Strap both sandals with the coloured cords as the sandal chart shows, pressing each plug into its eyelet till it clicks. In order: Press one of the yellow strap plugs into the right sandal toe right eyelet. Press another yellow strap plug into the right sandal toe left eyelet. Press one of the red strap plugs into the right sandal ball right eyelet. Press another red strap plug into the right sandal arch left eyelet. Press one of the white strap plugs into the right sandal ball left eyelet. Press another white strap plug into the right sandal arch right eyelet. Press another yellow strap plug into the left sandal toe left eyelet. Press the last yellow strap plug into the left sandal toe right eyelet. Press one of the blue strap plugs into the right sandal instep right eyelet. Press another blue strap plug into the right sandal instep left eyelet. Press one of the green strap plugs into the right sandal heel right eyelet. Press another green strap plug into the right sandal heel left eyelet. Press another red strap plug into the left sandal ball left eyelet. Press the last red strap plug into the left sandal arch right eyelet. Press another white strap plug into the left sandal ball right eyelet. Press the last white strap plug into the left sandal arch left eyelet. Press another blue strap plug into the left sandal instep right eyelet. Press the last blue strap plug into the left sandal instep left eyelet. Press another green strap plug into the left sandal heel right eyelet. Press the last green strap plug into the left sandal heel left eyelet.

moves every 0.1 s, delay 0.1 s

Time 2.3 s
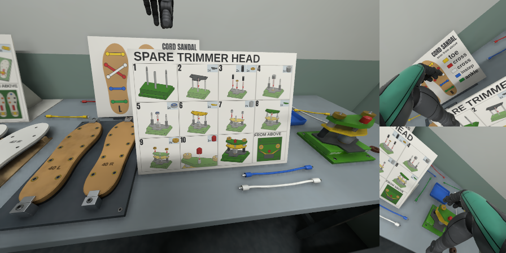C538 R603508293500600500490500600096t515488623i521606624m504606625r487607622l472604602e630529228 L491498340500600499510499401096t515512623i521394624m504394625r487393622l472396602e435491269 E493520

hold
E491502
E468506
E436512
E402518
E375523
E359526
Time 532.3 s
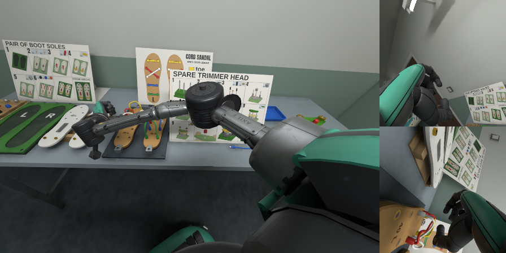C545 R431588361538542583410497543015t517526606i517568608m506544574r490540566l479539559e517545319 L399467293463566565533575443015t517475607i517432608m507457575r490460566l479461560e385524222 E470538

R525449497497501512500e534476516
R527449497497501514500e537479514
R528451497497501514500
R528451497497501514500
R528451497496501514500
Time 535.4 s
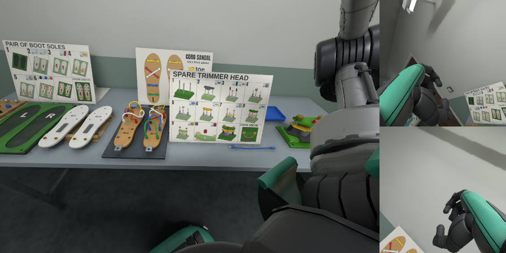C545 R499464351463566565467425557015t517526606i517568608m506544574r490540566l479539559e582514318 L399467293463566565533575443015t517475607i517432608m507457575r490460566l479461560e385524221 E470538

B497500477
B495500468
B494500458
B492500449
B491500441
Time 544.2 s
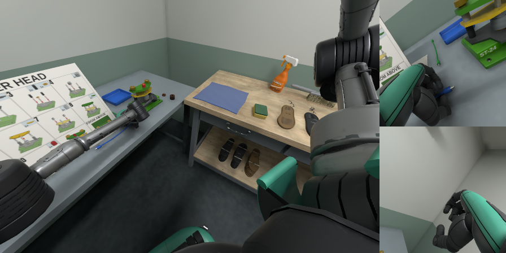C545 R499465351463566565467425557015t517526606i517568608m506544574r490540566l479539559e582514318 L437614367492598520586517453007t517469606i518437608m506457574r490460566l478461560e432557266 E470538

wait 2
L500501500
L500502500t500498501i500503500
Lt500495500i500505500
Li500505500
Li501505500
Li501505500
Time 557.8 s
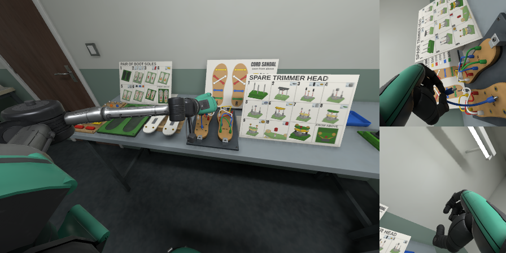C540 R603466295535566566531425559015t517526606i517568608m506544574r490540566l479539559e620516208 L519579374503561579402517491000t516463607i519448609m507455563r490456555l478458551e412541313 E528533

L505530527500505507500t503483489i503516488
L504530524t504481488i504517487
L503528520t504481487i504518486
L502522515500501500500
L502516511
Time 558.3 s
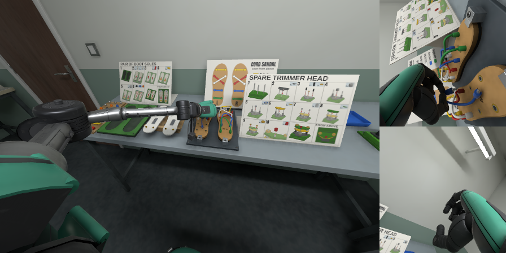C540 R603466295535566566531425559015t517526606i517568608m506544574r490540566l479539559e620516208 L521594387503561579400507498000t516462607i519448609m507455563r490456555l478458551e420545318 E528533

L501508506t504482489i504516488
L501503502t503487492i503513491m500500499
Lt502490495i502509494
hold
hold
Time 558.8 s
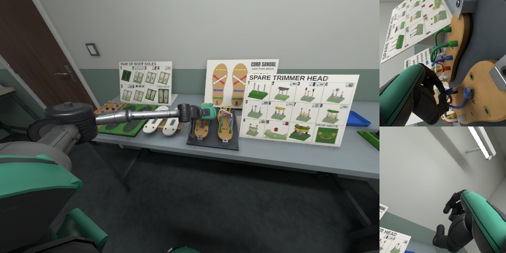C540 R603466295535566567530425558015t517526606i517568608m506544574r490540566l479539559e620516208 L522599390504561579400507499000t516462607i519448609m507455562r490456555l478458551e422547318 E528533

L499501499503499499500m500500501
L499502497507499498500
L499503496510499498500t502489494i502510493e496515495
L500503496512499498500t502490494e497517494
L500503496511499498500e498517494
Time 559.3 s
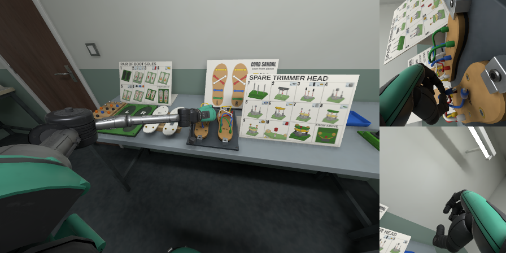C540 R603466295535566566531425559015t517526606i517568608m506544574r490540566l479539559e620516208 L522599389504555584400509498000t516463607i519448609m507455563r490456555l478458551e421551317 E528533

L501502496509499498500t502489494e499514495
L501503498t502490494
L500504500
L499504499501500500500
L499502498
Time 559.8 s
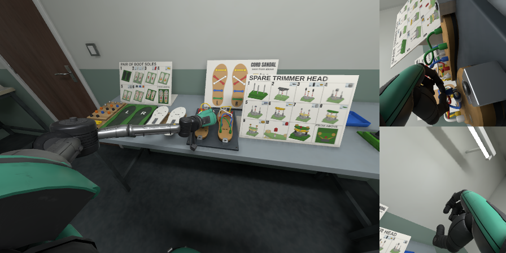C539 R603467295535566567530425558015t517526606i517568608m506544574r490540566l479539559e620516208 L522601389504544590401512498000t517463607i520448609m507455563r490456555l478458551e421557315 E528533

L498501497
L498502497t502488493i501511492
L499502496t502486492i502513491
L499503495t502484490i502515489
L498503494t503483489i503516488
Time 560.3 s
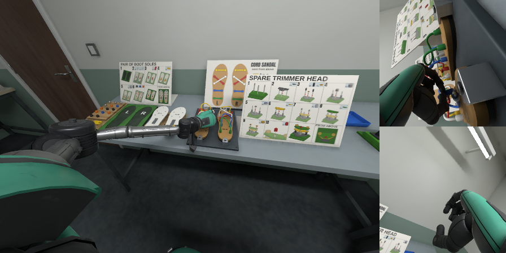C539 R603467295535566567530425558015t517526606i517568608m506544574r490540566l479539559e620516208 L521601388504543590401512499000t517462607i520448609m507455563r490456555l478458551e420557315 E528533

L498503494t504481488i504517486
L499503495t504481487i504518485
Li504518486
hold
hold
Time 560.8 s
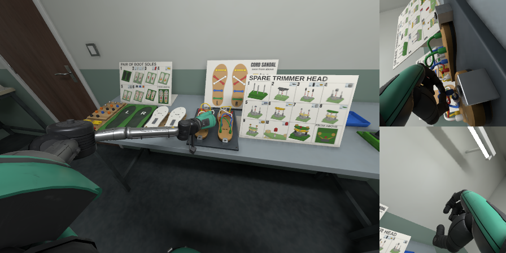C539 R603467295535566567531425558015t517526606i517568608m506544574r490540566l479539559e620516208 L521601385504543590401513499000t516462607i519448609m507455563r490456555l478458551e419557314 E528533

L499505500
L498507500
L498509499
L498511499
L498512500
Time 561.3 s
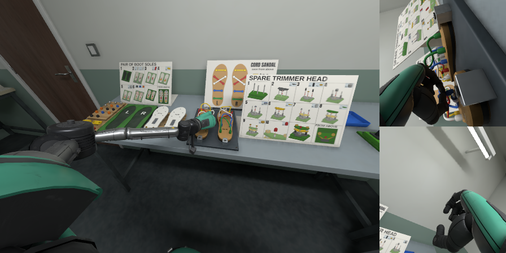C539 R603466295535566567530425558015t517526606i517568608m506544574r490540566l479539559e620516208 L521601386504542590401513499000t516462607i519448609m507455563r490456555l478458551e419558314 E528533

L498513500
hold
L499509500
hold
hold
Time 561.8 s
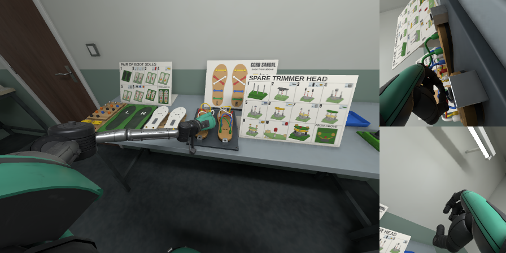C539 R603467295535566567531425558015t517526606i517568608m506544574r490540566l479539559e620516208 L521603386504542591401513499000t516462607i519448609m507455563r490456555l478458551e419559314 E528533

L499504500
L500500500t504481488
L500499500t503487491i503512490m500500502r500501502l500501501
Lt502497497i501500496m500502505r500502506l501502505
Lt501505501i499491499m500500507r500502506l500501505
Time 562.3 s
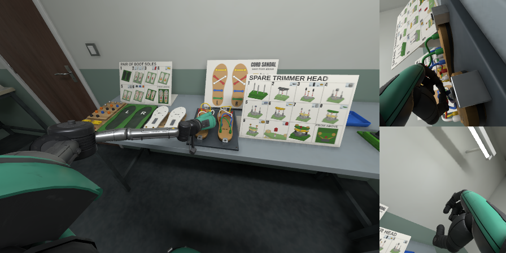C540 R603467295535566566531425559015t517526606i517568608m506544574r490540566l479539559e620516208 L521602385504543590401512499000t516462607i519448609m507455563r490457556l478458551e419558314 E528533

Lt501507501i499490499m500501505r500502508l501502507
Lt501508502i498490501m500500506
Lt501505500i499496501m500501505r500501503
Lt500501499r500500502l500500501
Lt500502499i500498500r500500501
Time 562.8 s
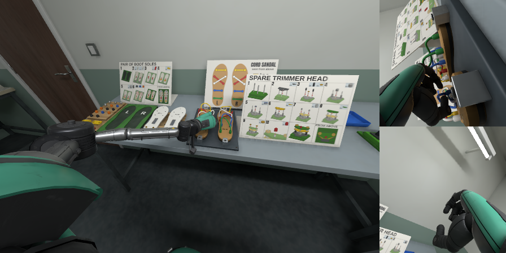C539 R603466295535566567530425558015t517526606i517568608m506544574r490540566l479539559e620516208 L521602385504543590401512499008t518469607i518437608m507457573r490460565l479461559e419558314 E528533

L499498497t499505501i499495500
L499495494t499505501
L500489492t500503500
L500483491499500500500t500501499
L499476494497500501500
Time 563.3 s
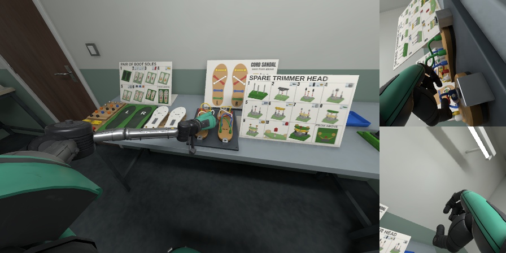C539 R603466295535566567530425558015t517526606i517568608m506544574r490540566l479539559e620516208 L521600383504543590401512499014t517474607i517432608m507457574r490460566l479461559e418557314 E528533

L498472498494500502500
L497475502489500503500
L496482503484501505500
L495488504483501506500
L496491502484501505500
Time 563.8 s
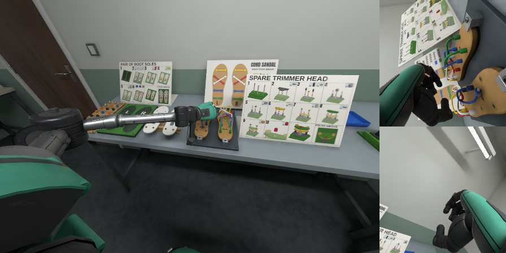C539 R603466295535566567530425558015t517526606i517568608m506544574r490540566l479539559e620516208 L519589382502556583400507498015t517474606i517432608m507457574r490460566l479461559e416547315 E528533

L497494501486501504500e506483505
L498495501490500502500e505485504
L499497501494500501500e503492502
hold
hold
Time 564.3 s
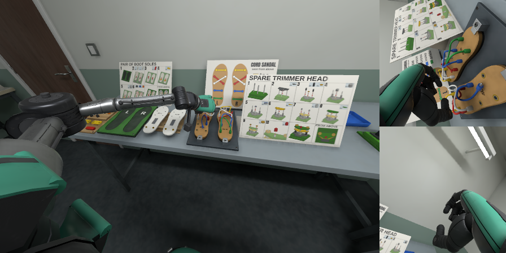C539 R603467295535566566531425558015t517526606i517568608m506544574r490540566l479539559e620516208 L518587383499571570400500498015t517474606i517432608m507457574r490460566l479461559e418539317 E528533

hold
L500501500496500500500
L499503501491500500500
L498505503486500499500
L497506504483499499500
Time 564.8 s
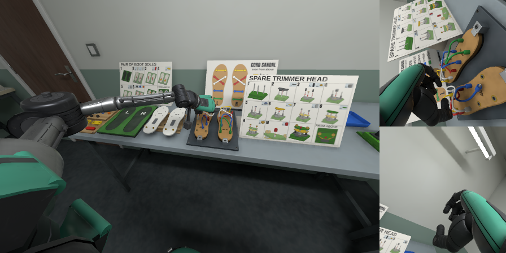C539 R603467296535566566530425558015t517526606i517568608m506544574r490540566l479539559e620516208 L518588383499576565400500498015t517474606i517432608m507457574r490460566l479461559e419539318 E528533

L497506504482499499500
L498505503482500499500
L498506503481500499500
L498507503481500499500
L497507504482499500500
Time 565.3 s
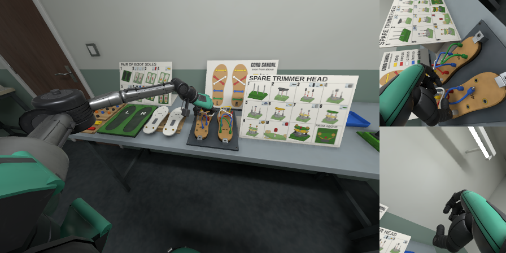C539 R603467296535566566530425558015t517526606i517568608m506544574r490540566l479539559e620516208 L517592384499592538400500498015t517474606i517432608m507457574r490460566l479461559e424539320 E528533

L497507504482499500500
L498507504482500499500
L498507504482500499500
L498507503483500499500
L498506503484499499500
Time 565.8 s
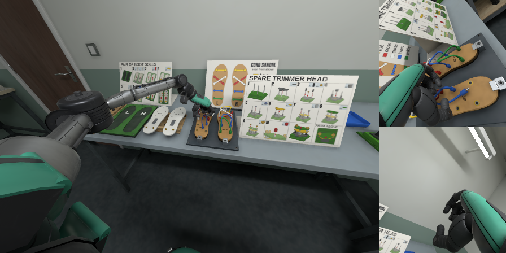C539 R603467296535566566530425558015t517526606i517568608m506544574r490540566l479539559e620516208 L515596384500600506400500497015t517474606i517432608m507457574r490460566l479461559e434542323 E528533

L498505503488499500500
L499503502491500500500
L499502500495500500500
hold
hold
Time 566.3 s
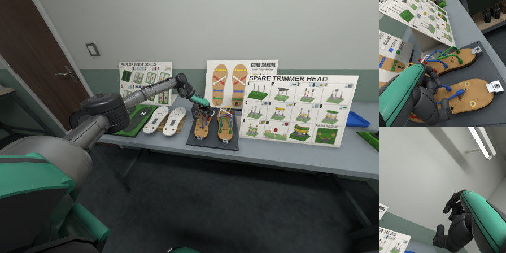C539 R603467296535566566531425558015t517526606i517568608m506544574r490540566l479539559e620516208 L515598385501599486400500496015t517474606i517432608m507457574r490460566l479461559e444544325 E528533

L500499500
hold
hold
L500486499501499500500e493491500
L499471497501498499500e485486498
L496457493503495496500e471483496
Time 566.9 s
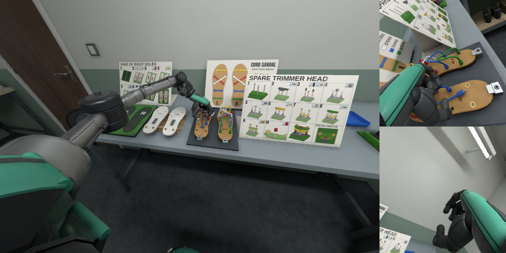C539 R603467296535566566531425559015t517526606i517568608m506544574r490540566l479539559e620516208 L515594384501599487400500495015t517474606i517432608m507457574r490460566l479461559e443543325 E528533

L494450488505491494500e459483491
L493446485506489492500e455483487
L492446484507488492500
L493447483507488491500
L493447483507487491500
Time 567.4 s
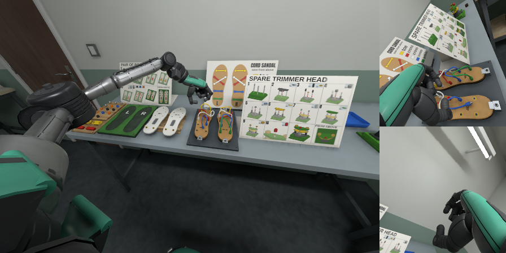C539 R603467296535566567530425558015t517526606i517568608m506544574r490540566l479539559e620517208 L512569379514599499403513479015t517474606i517432608m507457574r490460566l479461559e424534320 E528533

L493447483506487491500
L493447483506488492500
L493447483507488492500
L494447483507488491500e481489485
L494447483507488491500
